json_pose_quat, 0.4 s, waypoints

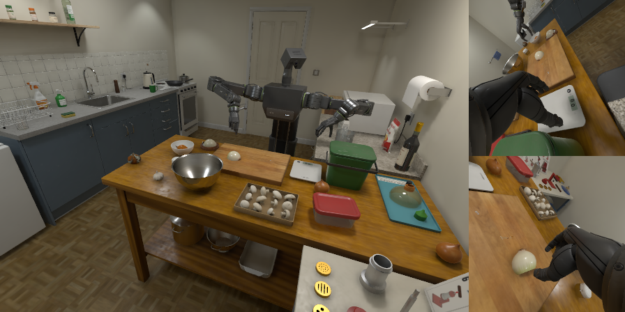R 477 -170 193, 0 0 -100, 87 50 1, 26, tips 13 13 105, 12 65 105, 5 36 62, -9 34 55, -18 32 50. L 314 325 216, 0 0 -100, -38 93 0, 61, tips 13 -5 106, 18 -77 106, 3 -80 105, -11 -82 102, -23 -81 90. Base. Camera 1664 376 693, -81 -37 -46, -44 90 3
{"right": {"position": [0.477, -0.170, 0.193], "rotation": [0.000, 0.501, 0.865, 0.003], "gripper": 0.026, "thumb": [0.013, 0.013, 0.105], "index": [0.012, 0.065, 0.105], "middle": [0.005, 0.036, 0.062], "ring": [-0.009, 0.034, 0.055], "little": [-0.018, 0.032, 0.050]}, "left": {"position": [0.314, 0.325, 0.216], "rotation": [0.001, -0.193, 0.981, 0.001], "gripper": 0.061, "thumb": [0.013, -0.005, 0.106], "index": [0.018, -0.077, 0.106], "middle": [0.003, -0.080, 0.105], "ring": [-0.011, -0.082, 0.102], "little": [-0.023, -0.081, 0.090]}, "base": [0.000, 0.000, 0.000]}

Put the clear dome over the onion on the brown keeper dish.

{"right": {"rotation": [0.001, 0.501, 0.865, 0.002], "gripper": 0.025, "thumb": [0.013, 0.012, 0.104], "middle": [0.006, 0.036, 0.063], "little": [-0.018, 0.033, 0.050]}, "left": {"position": [0.381, 0.441, 0.287], "rotation": [0.002, -0.462, 0.887, 0.002], "gripper": 0.072, "thumb": [0.013, 0.003, 0.104], "index": [0.018, -0.082, 0.105], "middle": [0.003, -0.082, 0.105], "ring": [-0.011, -0.082, 0.103], "little": [-0.024, -0.082, 0.089]}}
